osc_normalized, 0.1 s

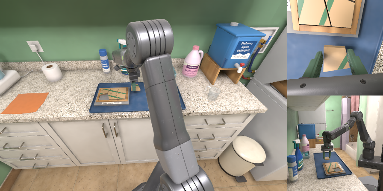R 427 470 945, 3 2 -100, 70 71 3, 48. Camera -99 48 1467, 62 41 -67, 55 -84 0

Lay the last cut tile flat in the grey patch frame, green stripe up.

[-0.119, 0.095, 0.004, 0.000, 0.000, 0.000, 0.30]
